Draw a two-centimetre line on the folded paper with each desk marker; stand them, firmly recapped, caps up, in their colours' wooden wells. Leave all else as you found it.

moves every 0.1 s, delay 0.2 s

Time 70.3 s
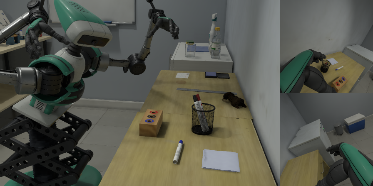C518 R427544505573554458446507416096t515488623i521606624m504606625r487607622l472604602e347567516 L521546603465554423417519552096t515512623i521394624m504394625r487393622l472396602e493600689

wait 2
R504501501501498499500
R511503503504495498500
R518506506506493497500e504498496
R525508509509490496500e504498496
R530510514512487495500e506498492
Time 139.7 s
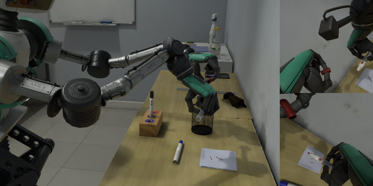C518 R544590481498600500593502463001t518535606i519557607m506545563r490543556l478541551e461566433 L559575510539582458442558558000t518465606i519445608m507455563r490457556l478459551e455575578

R499485516516508500500
R500487516516507500500
R501489515514507500500e501499503
R501491512510505500500
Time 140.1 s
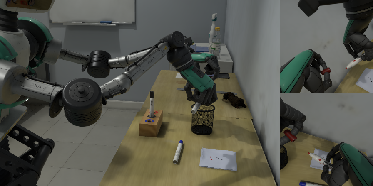C518 R544584489500597524589512455001t518535606i519557607m506545563r490543556l478541551e461567436 L559575510539582458442558558000t518465606i519445608m507455563r490457556l478459551e455575578

R500493508507503500500
R500496504504502500500
L499499500
hold
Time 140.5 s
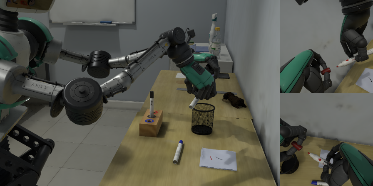C518 R544581493501594535586517452001t518535606i519557607m506545563r490543556l478541551e462566436 L559575510539582458442558558000t518465606i519445608m507455563r490457556l478459551e455575578

hold
R499499504502505501500
R498498509503510501500
R497497511503512501500
R498497511503511502500
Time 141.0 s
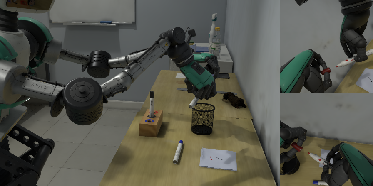C518 R544581494502593537583519448001t518535606i519557607m506545563r490543556l478541551e462566438 L559575510539582458442558558000t518465606i519445608m507455563r490457556l478459551e455575578

R502497510
R506496510500502500500
R507496510
R507496511
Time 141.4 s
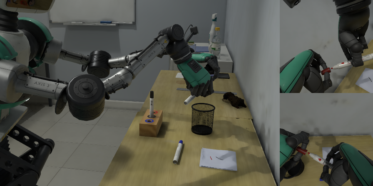C518 R544580499505592540576522439001t518535606i519557607m506545563r490543556l478541551e463564444 L559575510539582458442558558000t518465606i519445608m507455563r490457556l478459551e455575578

R508496511500500500500
R508496510
R508495511
R508495512 Lt505479488i505521483
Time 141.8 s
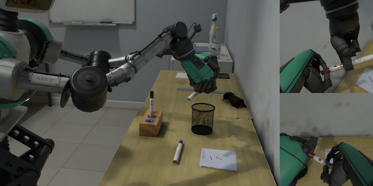C518 R548578503505592539575522438001t517535606i519557607m506545563r490543556l478541551e464560450 L560575511540582458442558558000t517465606i519445608m507455563r490457556l478459551e455575578

R506495510
R502495507 Lt506478487i505521485
R496497500t506520487i504480486
R492499494
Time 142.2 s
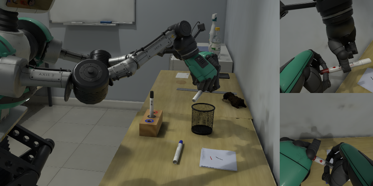C518 R550578505505592539575522437001t514535606i519557607m506545563r490543556l478541551e464558453 L560574512540581458442558557000t514465605i519445607m507455563r490457556l478459551e455574578

R490501491
R491502490
R494502493
R497501496
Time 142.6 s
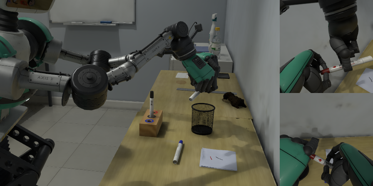C518 R547579503506591540575522438001t517535605i519557607m506545563r490543556l478541551e464563447 L559575510539582457442558558000t516465606i519445608m507455563r490457556l478459551e455575578

hold
hold
R500500500t501517490i504482488 Lt502481488i504518487
R502499502t500512493i502487492 Lt502483490i504516489
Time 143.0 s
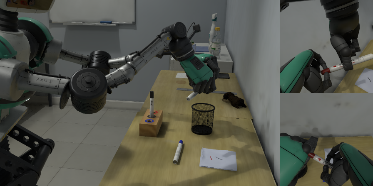C518 R546579502506592540576522438001t518535605i519557607m506545563r490543556l478541551e463563447 L559575509539582457442558558000t517465606i519445608m507455563r490457556l478459551e455575578

Rt500504498i501495498 Lt502485492i503515491
Rt501500500i499500500 Lt502486492i503514491
Rt501498500i499500500 Lt502487493i503513491
Rt500498500i499501499 Lt502488494i503513492
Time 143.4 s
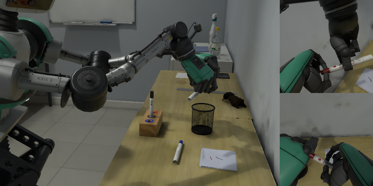C518 R547579503506592539576522438002t518534606i519558608m506545563r490543556l478541551e464562448 L559575510539582458442558558000t516465606i519445608m507455563r490457556l478459551e455575578

Rt500497499i500501499
Rt499495499i499505499m500499502r500499501l500499501 Lt502489494i503512492
Rt499495500i499506499m500499506r500499502l501498503
Rt499498501i499504500m500498507r500498506l500498505
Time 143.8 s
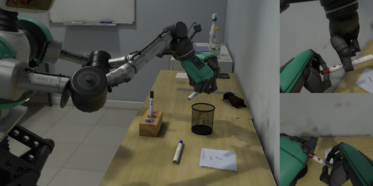C518 R547579502506592539575522438007t518530605i518561608m506545563r490543556l478541551e464562448 L559575510539582458442558558001t516465606i518444608m507455563r490457556l478459551e455575578

Rt500501501m500499507r500499504
R500498500t500498500i500503500m500500506l500500502 Lt501489495
R499488495r500500502l501500502
R498477491 L500499501500500499500
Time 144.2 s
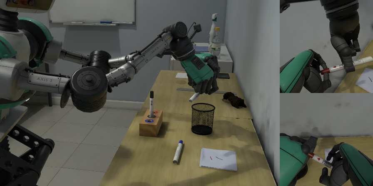C518 R547578502506592540575522438011t518528606i517565608m506543571r490541561l478539556e464562448 L559575510539582458442558558001t516465606i518444608m507455563r490457556l478459551e455575578

R498475489m500500501r500500502 L499498507503501496500
R499481491r500500502l500500502 L498498515506503492500
R500488495r500500502 L496498521507505489500
Rr500500502l500500502 L495497522508506487500
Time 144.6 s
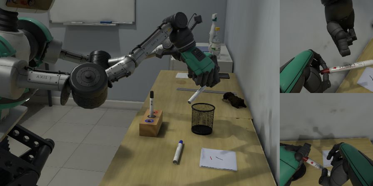C518 R546570498506592540576522438015t518526606i518568607m506543574r490541563l479539558e464558446 L559575513543581460447559561001t514465606i519444608m507455563r490457556l478459551e454575580

Rr500500502 L494498522509506486500
L493498521509506486500
L491498519508506487500e490504518
R499499500 L489498518508506487500e489504518
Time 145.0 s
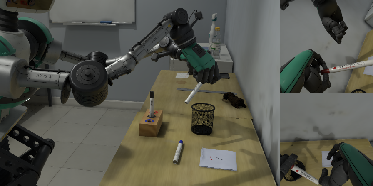C518 R547569498506592539575522438015t518526606i518568607m506543574r490541566l479539559e464558446 L557574523556575466465559573001t514465606i519444608m507455563r490457556l478459551e450578587

L488499518509506487500
L486500517509507487500
L485500515509507487500
L484500514508507487500
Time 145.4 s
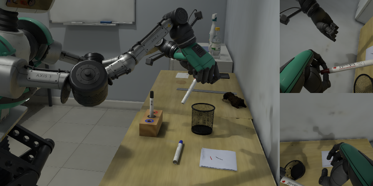C518 R546568498506592539575522438015t518526606i518568607m506543574r490541566l479539560e464558446 L553573531568567470483554583001t514465606i519444608m507455563r490457556l478459551e445581594

L482501513508507487500
L481501512509507488500
L479501510509507488500
L478501509509507487500
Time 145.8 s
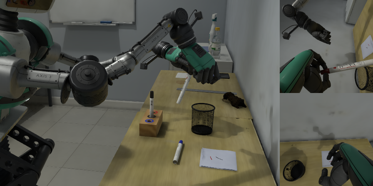C518 R546568498506592539575522438015t518526606i518568607m506543574r490541566l479539560e464558446 L545573537577557471502544590001t514465606i519444608m507455563r490457556l478459551e438584600

L476503509509508487500
L475503508509508488500
L474502506509508488500
L473502505509508488500
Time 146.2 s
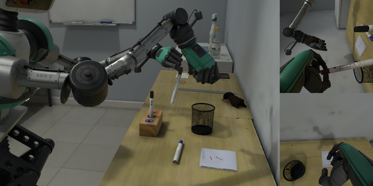C518 R546568498506592539575522438015t518526606i518568607m506543574r490541566l479539560e464558446 L536574540584545469519529594001t514465606i519444608m507455563r490457556l478459551e430587606

L471503504509508488500
L469504503508508488500e476501515
L469505502508508489500
L472507501508507490500
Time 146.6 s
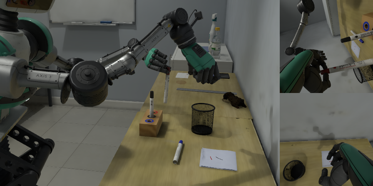C518 R546568498506592540575522438015t518526606i518568607m506543574r490541566l479539560e464558446 L523574542587534464534512593001t514465606i519444608m507455563r490457556l478459551e420589612

L480512500506505493500
L488515500503503496500
L495510500
hold
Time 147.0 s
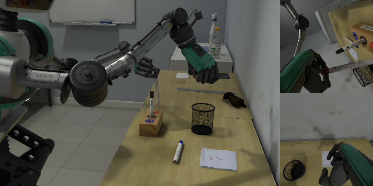C518 R546568498506592539575522438015t518526606i518568607m506543574r490541566l479539560e464558446 L514579542588527460542499591001t514465606i519444608m507455563r490457556l478459551e412590615

L500500500
hold
hold
hold
L500501500497500502500t502491495i502510494
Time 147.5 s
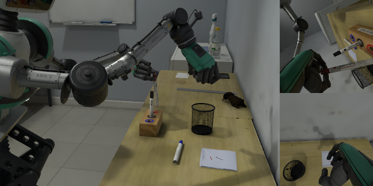C518 R546568498506592539575522438015t518526606i518568607m506543574r490541566l479539560e464558446 L514580542588527460542500591001t514465606i519444608m507455563r490457556l478459551e411591615

L500502500494500504500t502492496
L500503500492500506500i502509495
L500503500491500507500t502493496
L500503500491500506500i502508495
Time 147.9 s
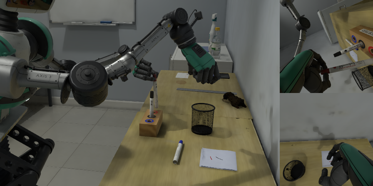C518 R546568498506592539575522438015t518526606i518568607m506543574r490541566l479539560e464558446 L514581542586528458542509591001t514465606i519444608m507455563r490457556l478459551e411592614

L500502500493500504500t502494497i501508496
hold
L499500500499500501500
Lt501494497
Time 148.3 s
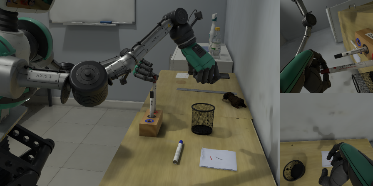C518 R546568498506592539575522438015t518526606i518568607m506543574r490541566l479539560e464558446 L514582542584530455541520589001t515465606i519444609m507455563r490457556l478459551e410595612

hold
L500499500
hold
hold
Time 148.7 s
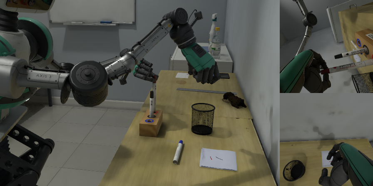C518 R546568498506592539575522438015t518526606i518568607m506543574r490541566l479539560e464558446 L514582542584530455541520589001t514465606i519444609m507455563r490457556l478459551e410595612

L500500499
L500500497
hold
hold
L499501500
